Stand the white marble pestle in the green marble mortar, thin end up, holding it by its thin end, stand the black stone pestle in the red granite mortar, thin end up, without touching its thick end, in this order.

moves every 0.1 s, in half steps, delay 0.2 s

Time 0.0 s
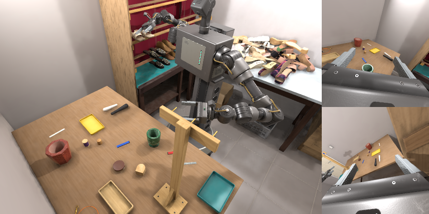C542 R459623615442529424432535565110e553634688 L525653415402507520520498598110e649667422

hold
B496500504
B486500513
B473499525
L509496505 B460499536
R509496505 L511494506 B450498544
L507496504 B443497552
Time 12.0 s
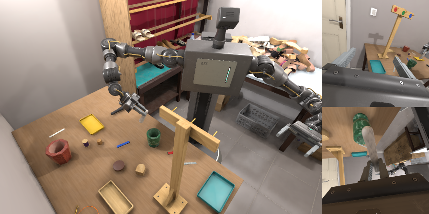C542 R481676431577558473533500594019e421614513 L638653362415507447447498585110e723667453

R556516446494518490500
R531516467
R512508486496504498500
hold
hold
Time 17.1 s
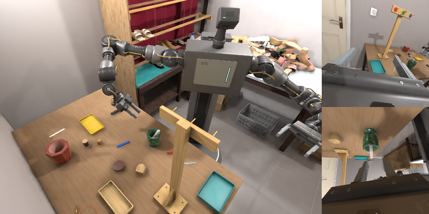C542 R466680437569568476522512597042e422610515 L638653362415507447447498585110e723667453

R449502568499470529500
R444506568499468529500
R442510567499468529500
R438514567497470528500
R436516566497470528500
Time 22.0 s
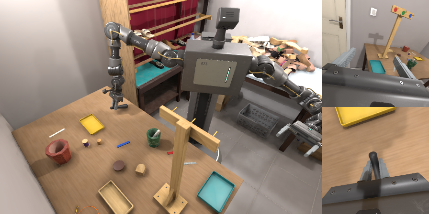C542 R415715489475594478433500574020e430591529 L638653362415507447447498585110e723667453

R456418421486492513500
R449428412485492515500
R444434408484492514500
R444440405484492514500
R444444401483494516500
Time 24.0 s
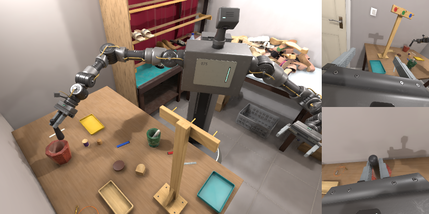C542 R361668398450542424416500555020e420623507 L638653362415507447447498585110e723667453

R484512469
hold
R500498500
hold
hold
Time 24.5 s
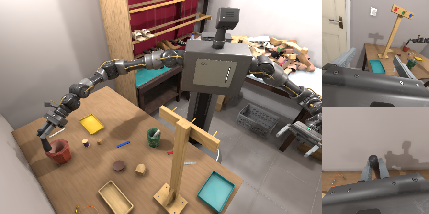C542 R353671386450534420415500553020e421639494 L637653362415507447447498585110e723667453

R509494514496500503500
R517490527493500505500
R526492541486500509500
R530496543480498512500
R530510543476498515500
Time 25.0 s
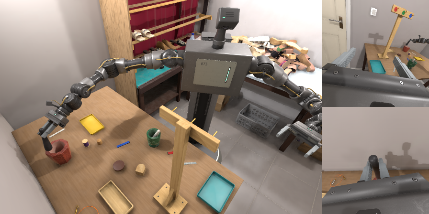C542 R354670388450532420415500553020e421637498 L637653362415507447447498585110e723667453

R527526539476500517500
R517554527483500511500
R509578514490500506500
R502584505e514572482
R502578501e514564478
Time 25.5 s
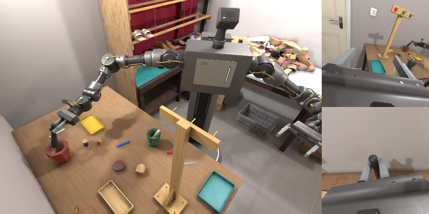C542 R361675398448513416415500553020e421636506 L638653362415507447447498585110e723667453

R502560501
R502552501
R502538501
R500526500
R500514500
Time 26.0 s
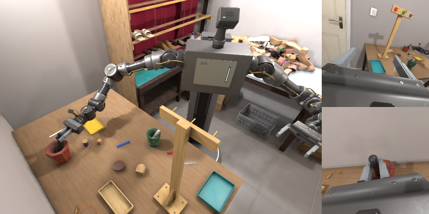C542 R361693398448511416415500553020e424650501 L638653362415507447447498585110e723667453

hold
hold
R502500501500500500521
R502502501
hold
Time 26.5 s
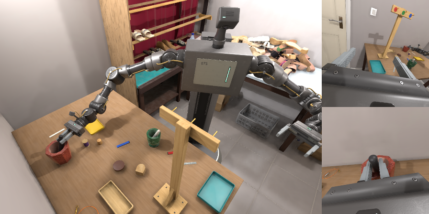C542 R361697398447510416415500553020e425654500 L638653362415507447447498585110e723667453

R501500503
R506492510
R514482521
R522472536
R529460549500500500540
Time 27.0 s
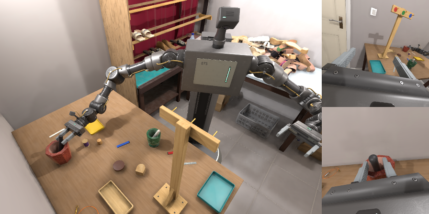C542 R361697399447510416415500553041e425653501 L638653362415507447447498585110e723667453

R537450562500500500540
R545444569500500500540
R544446568498500499540
R540450562498500499540
R530460550499498502529
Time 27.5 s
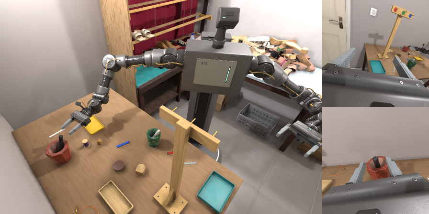C542 R369687412447511416415500553067e421633510 L638653362415507447447498585110e723667453

R522470536
R511484522500500500500
hold
hold
hold
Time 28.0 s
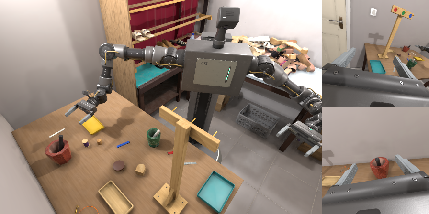C542 R376678423448511416415500553110e420616509 L638653362415507447447498585110e723667453

hold
hold
hold
hold
hold
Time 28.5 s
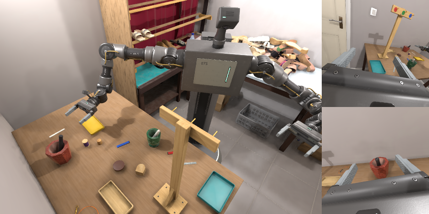C542 R376678423447511416415500553110e420616509 L638653362415507447447498585110e723667453

hold
hold
hold
hold
hold
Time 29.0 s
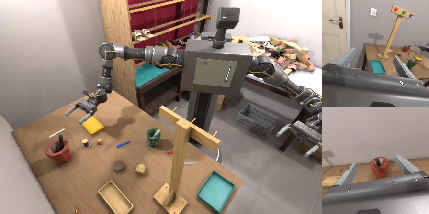C542 R376678423447511416415500553110e420616509 L638653362415507447447498585110e723667453

done
